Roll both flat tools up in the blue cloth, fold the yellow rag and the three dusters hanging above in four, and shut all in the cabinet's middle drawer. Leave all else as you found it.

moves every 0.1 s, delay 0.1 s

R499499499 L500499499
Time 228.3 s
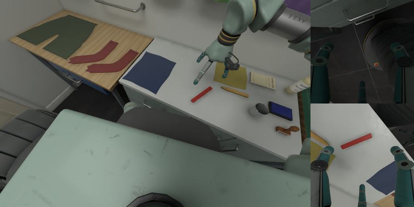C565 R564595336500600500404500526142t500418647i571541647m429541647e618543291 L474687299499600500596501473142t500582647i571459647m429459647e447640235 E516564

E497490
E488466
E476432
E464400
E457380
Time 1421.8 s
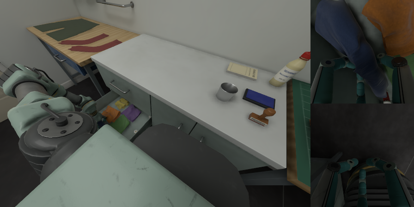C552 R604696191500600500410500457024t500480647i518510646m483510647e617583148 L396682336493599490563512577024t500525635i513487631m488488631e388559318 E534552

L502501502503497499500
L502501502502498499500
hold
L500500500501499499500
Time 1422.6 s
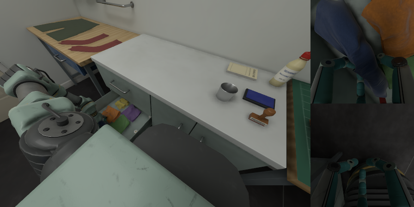C552 R604696191500600500410500457024t500480647i518510646m483510647e617583148 L397683337494600493560509580024t500525635i513487631m488488631e388559318 E534552

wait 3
L500499500
hold
hold
L500499499
hold
hold
L500500499501500499500
L499502499
L499504499502500498500
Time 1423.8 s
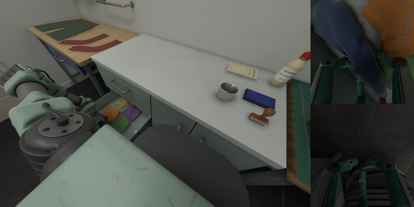C552 R604696191500600500410500457024t500480647i518510646m483510647e617583148 L397684337495600493560508580024t500525635i513487631m488488631e388559318 E534552

L499505500503500498500
L499505499503500498500
L499505499503500498500
L499505499503500498500
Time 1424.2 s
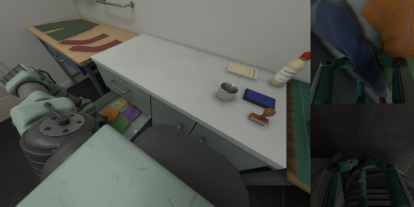C552 R604696191500600500410500457024t500480647i518510646m483510647e617583148 L396685337497600496560505580024t500525635i513487631m488488631e389560319 E534552

L499506499503500498500
L499505499503500498500e501505499
L499504499e499504497
L499502499502500499500e499503499
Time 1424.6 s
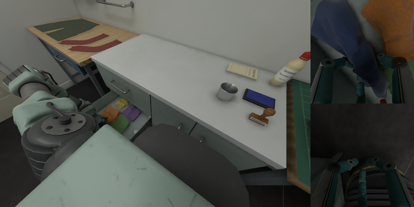C552 R604696191500600500410500457024t500480647i518510646m483510647e617583148 L396688337499600499560501580024t500525635i513487631m489488631e389561319 E534552

Le500501500
L500499500
hold
hold
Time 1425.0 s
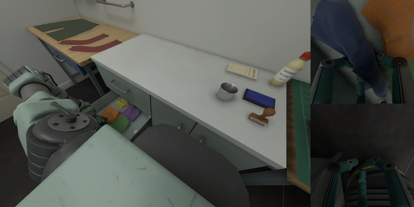C552 R604696191500600500410500457024t500480647i518510646m483510647e617583148 L396689337500600500560500580024t500525635i513487631m488488631e389562319 E534552

hold
Lt500489494i497505497m503505497
Lt500496497i503501500m496501500
Lt500503498i510497502m489497502
Lt500506499i514498502m485497502
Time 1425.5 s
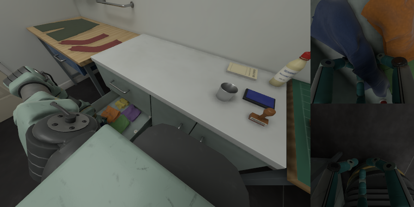C552 R604696191500600500410500457024t500480647i518510646m483510647e617583148 L396688337500600500560500580026t500526634i514486631m487487631e389562319 E534552

Lt500506499i514498502m486498502
Li507499501m492499501
Lt500501499m498500500
hold
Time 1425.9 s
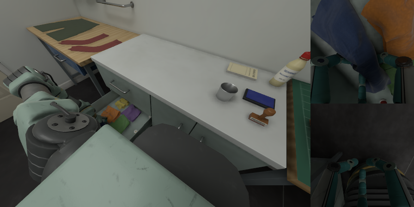C552 R604696191500600500410500457024t500480647i518510646m483510647e617583148 L396688337500600500560500580047t500532633i527484633m472485633e389562319 E534552

Lt500499500i497502499m503501499
Lt500497500i494503498m506503498
hold
Lt500498499
Lt500497499i497502500m503501500
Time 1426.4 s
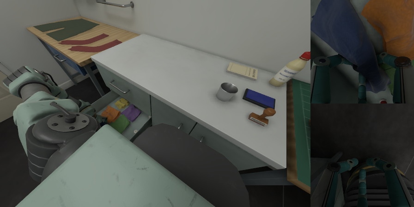C552 R604696191500600500410500457024t500480647i518510646m483510647e617583148 L396688337500600500560500580039t500530633i523486631m477487631e389562319 E534552

Li499501500m501501500
Lt500498500m500500501
hold
Li500501501
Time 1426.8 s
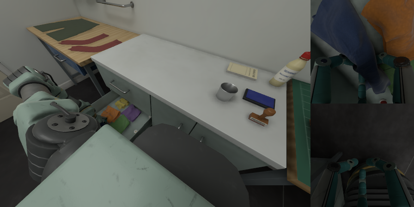C552 R604696191500600500410500457024t500480647i518510646m483510647e617583148 L396688337500600500560500580036t500528632i521487632m479487631e389562319 E534552

hold
hold
L499498499t500499501i501500501m500500501
L499497498t500505506i507497506m494497506
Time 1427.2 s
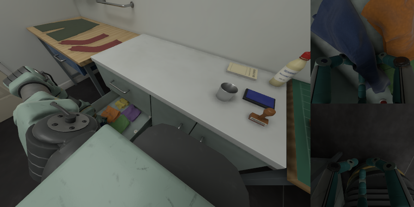C552 R604696191500600500410500457024t500480647i518510646m483510647e617583148 L396688337500600500560500580036t500528633i522487632m478487632e389561319 E534552

L499496498t500516512i516491511m487493510
L499495497t500522512i518490511m478488513
L499494497t500517507i517490508m483490508
L498494497t500511502m487493504
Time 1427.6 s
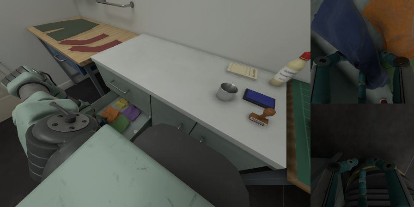C552 R604696191500600500410500457024t500480647i518510646m483510647e617583148 L396687336500600500560500580072t500546646i538478644m463479644e388560318 E534552

L498496497t500505501m490495502
L498496498t500501499i501499500m493496501
Lm497498501
Lm502501500
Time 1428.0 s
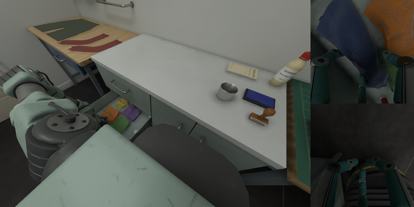C552 R604696191500600500410500457024t500480647i518510646m483510647e617583148 L395686336500600500560500580091t500552647i545474647m452472647e387559317 E534552

hold
Lm503502499
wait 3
L499496499t500504500i504498500m497498500
L499494498
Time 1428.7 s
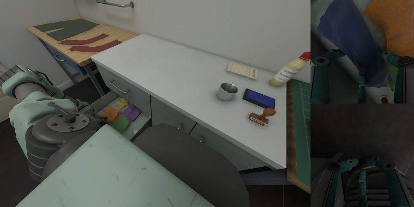C552 R604696191500600500410500457024t500480647i518510646m483510647e617583148 L395686336500600500560500580088t500552646i545474646m455474647e387559317 E534552

L499490498
L498487497
L498484497
L498482498
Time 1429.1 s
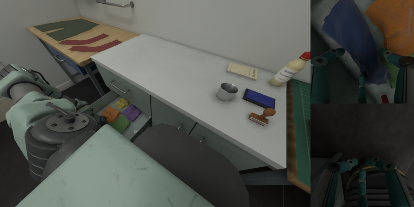C552 R604696191500600500410500457024t500480647i518510646m483510647e617583148 L395683335500600500560500580095t500556646i548472647m452472647e385557314 E534552

L498482499
L497483501501500499500
L496485504
L495486507501500499500
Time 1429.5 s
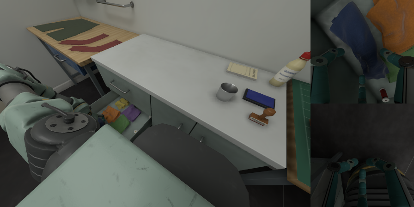C552 R604696191500600500410500457024t500480647i518510646m483510647e617583148 L394677335500600501560499580095t500556646i548472647m452472647e382553310 E534552

L492486510501500499500
L491486512502500498500
L490487513
L490487513502500498500
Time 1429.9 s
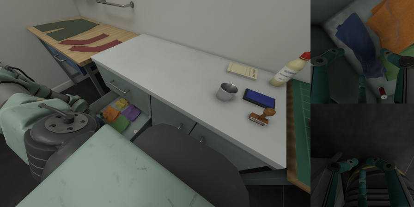C552 R604696191500600500410500457024t500480647i518510646m483510647e617583148 L391673339502600502560497580095t500556646i548472647m452472647e381551308 E534552

L491487513502500498500
L492486512503500498500
L493485510504500497500
L494485510506500497500
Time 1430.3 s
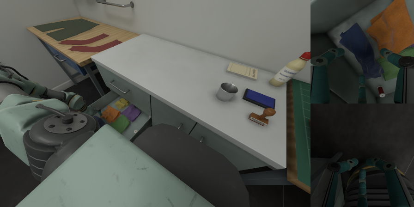C552 R604696191500600500410500457024t500480647i518510646m483510647e617583148 L389670343504600505560494580095t500556646i548472647m452472647e380550306 E534552

L494484510507499496500
L495484509507499495500
L496484509507499495500
L496485508506500495500
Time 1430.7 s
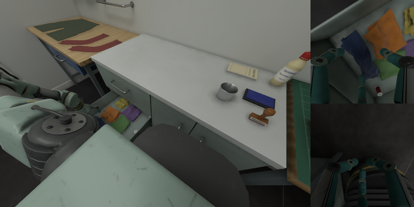C552 R604696191500600500410500457024t500480647i518510646m483510647e617583148 L387665347509599512558485580095t500556646i548472647m452472647e377547301 E534552

L497486507506500495500
L497487506505499496500
L498490504504499497500
L499492503503499498500
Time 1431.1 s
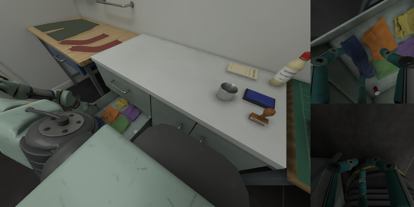C552 R604696191500600500410500457024t500480647i518510646m483510647e617583148 L386661349513597518557478579095t500556646i548472647m452472647e376546297 E534552

hold
hold
L500498500
hold
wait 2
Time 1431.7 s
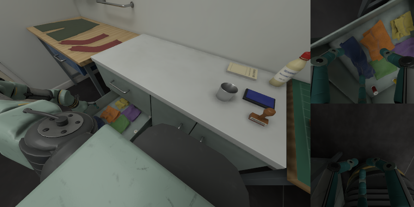C552 R604696191500600500410500457024t500480647i518510646m483510647e617583148 L386660350514597520557476579095t500556646i548472647m452472647e375546296 E534552

Lt500487500i491506500m509505500
Lt500484502i488507501m511507501
Lt500490504i494504503m506504503
Lt500490503i494503503m506504503
Lt500487501i493504502m507504502
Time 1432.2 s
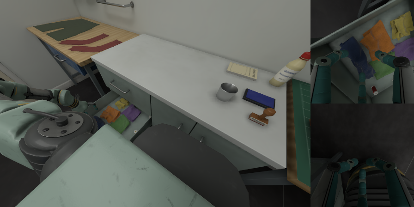C552 R604696191500600500410500457024t500480647i518510646m483510647e617583148 L386660350514597520557476579073t500542649i540477649m460477649e375546296 E534552

Lt500484499i490505501m510505501
Lt500483498i490506500m510506500
Lt500484498i489506500m511506500
Lt500487498i489506499m511506499
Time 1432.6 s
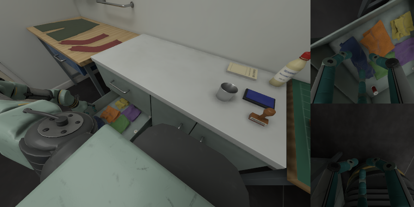C552 R604696191500600500410500457024t500480647i518510646m483510647e617583148 L386660350514597520557476579043t500522648i529483650m471483650e375546296 E534552

Li489506498m511506498
Li489507498m511506498
Li489506498m511506498
Lm507504498
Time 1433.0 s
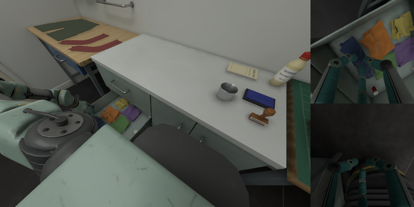C552 R604696191500600500410500457024t500480647i518510646m483510647e617583148 L386660350514597520557476579016t500512647i516491648m484491648e375546296 E534552

hold
L500497499501501500500
L501494499501501499500
L501487498503502498500
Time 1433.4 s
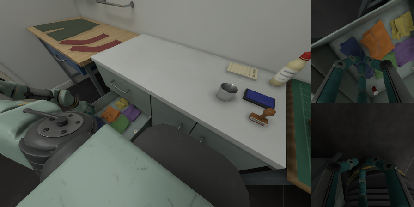C552 R604696191500600500410500457024t500480647i518510646m483510647e617583148 L386660350514597520557476579008t500512647i510494647m489494647e375546295 E534552

L501480496504502496500
L500474494506503495500
L500469492508504494500
L500467490509505493500
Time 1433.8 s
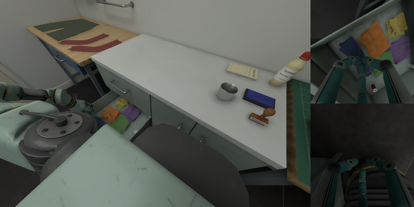C552 R604696191500600500410500457024t500480647i518510646m483510647e617583148 L386654349518595524558470576008t500512647i510494647m489494647e372543287 E534552

L499467488509505492500
L498471486509505492500
L498475484509505492500
L496480482509505492500
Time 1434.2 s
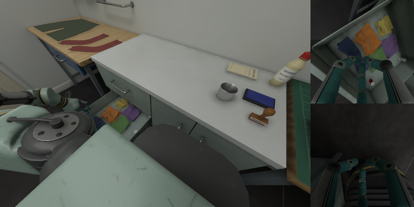C552 R604696192500600500410500457024t500480647i518510646m483510647e617583148 L386644346527591532559458569008t500512647i510494647m489494647e370543272 E534552

L494483478508504493500
L491486474508504493500
L489488470507504493500
L486489467507504493500
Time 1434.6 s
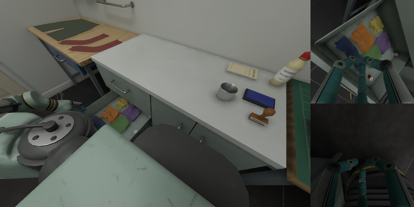C552 R604696192500600500410500457024t500480647i518510646m483510647e617583148 L384638339536585538558448562008t500512647i510494647m489494647e369547257 E534552

L485490465507503493500
L484492465507503493500
L484494465507503493500
L484497466507503493500e507512470
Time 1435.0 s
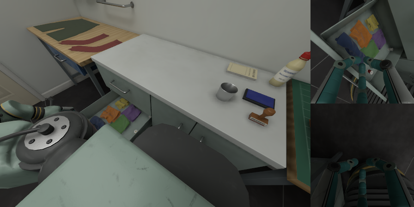C552 R604696192500600500410500457024t500480647i518510646m483510647e617583148 L379635328543579543556439556008t500512647i510494647m489494647e371553243 E534552

L485501468507503493500e507511475
L485506469506502494500
L485512469506502494500
L485517470505501495500
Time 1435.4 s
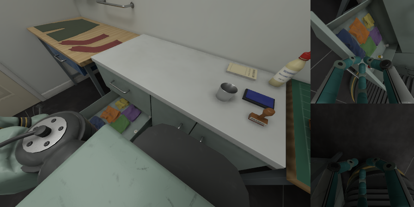C551 R604696197500600500410500457024t500480647i518510646m483510647e617584154 L374637323550572547553431549008t500512647i510494647m489494647e372558241 E534552

L487522471505501494500e505523492
L490525477505501495500e503523499
L495528484504501496500
L500529492503501497500
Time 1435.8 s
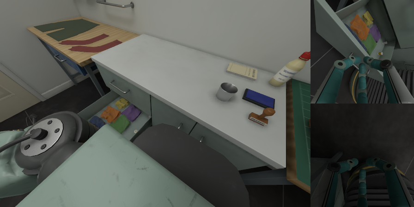C551 R604696197500600500410500457024t500480647i518510646m483510647e617584154 L370644314555566551549425545008t500512647i510494647m489494647e374566239 E534552

L504532498
L507531502
L508527505
L509520509
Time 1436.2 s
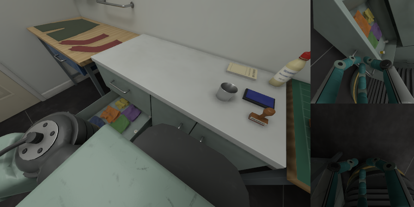C551 R604696197500600500410500457024t500480647i518510646m483510647e617583154 L371654313557564552547423543008t500512647i510494647m489494647e375574241 E534552

L510513512
L510508513
L509504511
L506502508
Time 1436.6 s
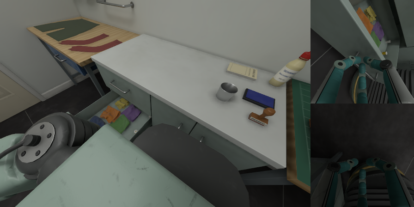C551 R604696197500600500410500457024t500480647i518510646m483510647e617583154 L374658316557564551548423543008t500512647i510494647m489494647e375577243 E534552

hold
hold
hold
hold
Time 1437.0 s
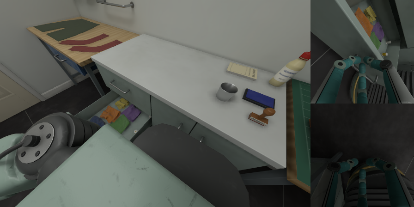C551 R604696197500600500410500457024t500480647i518510646m483510647e617583154 L375659318557564551548423543008t500512647i510494647m489494647e375577244 E534552

hold
hold
hold
L500499501
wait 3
L501499502
L503499503
L504499505
L506499507
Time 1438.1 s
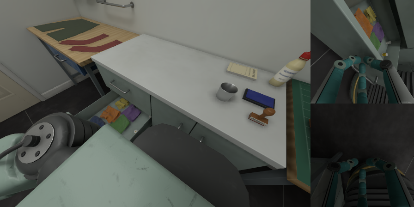C551 R604696197500600500410500457024t500480647i518510646m483510647e617583154 L376659319557564551548423543008t500512647i510494647m489494647e375577244 E534552

L507499509
L508499510
L510499512t500503501
L511500514t500506502
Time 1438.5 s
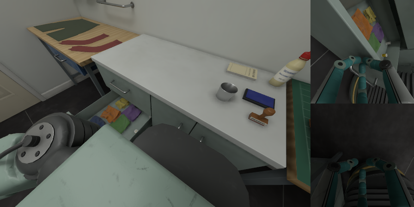C551 R604696197500600500410500457024t500480647i518510646m483510647e617583154 L378659321557564551548423543006t500509645i510494647m489494647e375577245 E534552

L512500516t500508503
L513500517t500511504
L513499517500500500500t500511504
L514498517t500510504
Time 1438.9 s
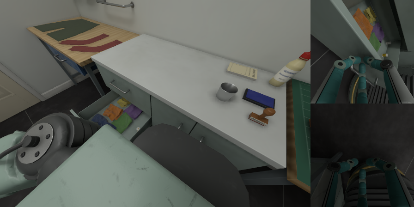C551 R604696197500600500410500457024t500480647i518510646m483510647e617583154 L381659325557564551548423543009t500513647i510494647m489494647e375578246 E534552

L514498517t500506503
L514498517t500501502
L513499517t500496500
L513499516t500493498
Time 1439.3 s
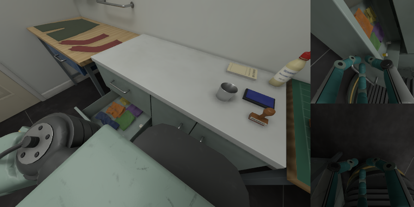C551 R604696197500600500410500457024t500480647i518510646m483510647e617583154 L385659331557564552548423543009t500513648i510494647m489494647e374578249 E534552

L513500516t500493497
L513499516t500497497
L513500517t500504500
L513499517t500511503
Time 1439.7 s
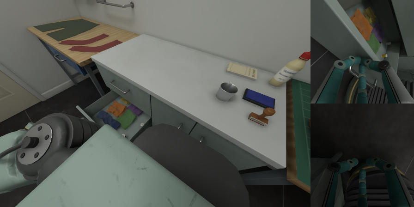C551 R604696197500600500410500457024t500480647i518510646m483510647e617583154 L389659336557564552548423543003t500505643i510493647m489494647e374579252 E534552

L514499517t500518506i500501499
L513498517t500522507
L514499516t500521507
L513499517t500513506
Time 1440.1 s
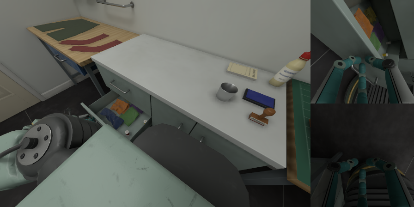C551 R604696197500600500410500457024t500480647i518510646m483510647e617583154 L393659341557564552548423543014t500522649i510494646m489494647e373579256 E534552

L514499516t500500503
L513498517t500487499
L513499516t500481494
L512499516t500476488
